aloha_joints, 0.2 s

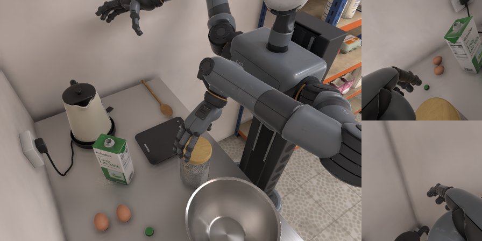R joints 63 134 -24 127 -85 68 -63, 458 -298 434, 72 27 -64, 39 -92 5, 96, tips 16 -37 106, 32 130 106, 6 131 108, -21 131 104. L joints 105 69 -74 131 -99 93 -82, 401 67 218, 1 1 -100, -97 -24 -1, 96, tips 17 19 118, 30 -113 120, 6 -114 121, -19 -113 118. Torso joints 675. Camera 681 470 830, -34 -59 -73, -86 51 -1
[1.836, 1.198, -1.289, 2.288, -1.734, 1.624, -1.424, 1.00, 0.017, 0.019, 0.118, 0.030, -0.113, 0.120, 0.006, -0.114, 0.121, -0.019, -0.113, 0.118, 1.100, 2.346, -0.413, 2.215, -1.490, 1.185, -1.092, 1.00, 0.016, -0.037, 0.106, 0.032, 0.130, 0.106, 0.006, 0.131, 0.108, -0.021, 0.131, 0.104, 0.675]

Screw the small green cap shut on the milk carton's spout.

[1.836, 1.257, -1.271, 2.313, -1.777, 1.590, -1.427, 0.98, 0.017, 0.008, 0.123, 0.028, -0.098, 0.124, 0.006, -0.101, 0.124, -0.018, -0.100, 0.121, 1.100, 2.346, -0.410, 2.216, -1.490, 1.187, -1.091, 1.00, 0.017, -0.037, 0.107, 0.031, 0.129, 0.106, 0.006, 0.131, 0.107, -0.020, 0.131, 0.104, 0.675]
